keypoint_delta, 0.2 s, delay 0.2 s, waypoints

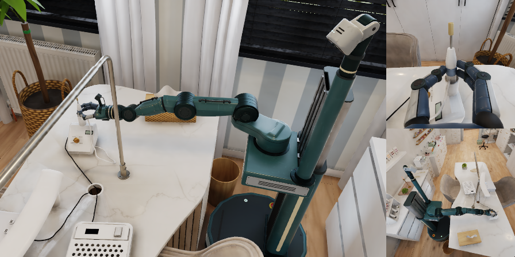R -422 963 1131, -97 16 18, 17 -4 98, 15, tips 0 -14 122, 10 16 124, -10 15 123. Camera 1862, 4 67 74, 100 -6 0

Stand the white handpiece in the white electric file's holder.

R499499500498504480505503520t500487500i500512500m500512500
